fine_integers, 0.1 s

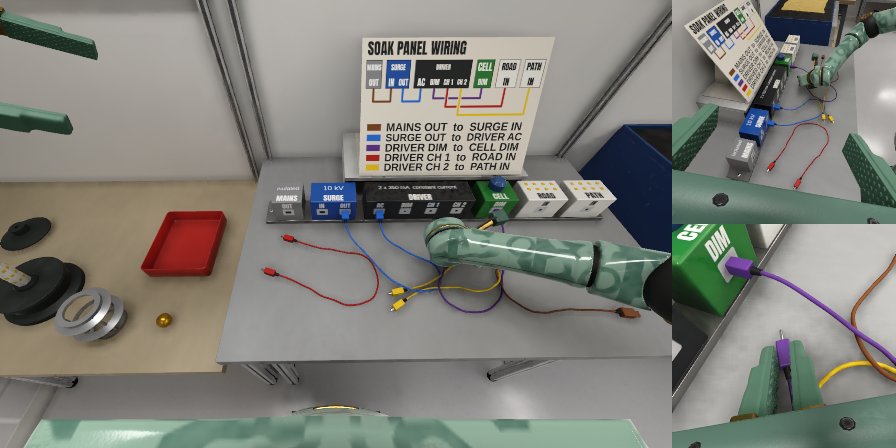R 488 -346 24, 42 -67 -62, -84 -55 2, 12. L 421 287 432, 23 -89 -39, -96 -16 -22, 110. Base. Head 0 52. Camera 122 0 565, 62 0 -79, 0 -100 0
48800,-34553,2421,21969,-11766,10512,1192,42148,28710,43175,15937,-15649,12664,11000,0,0,0,-7,9077

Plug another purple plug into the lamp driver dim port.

48737,-34446,3078,21970,-11768,10517,31,42119,28696,43187,15936,-15651,12665,11000,1,4,2,-3,9071
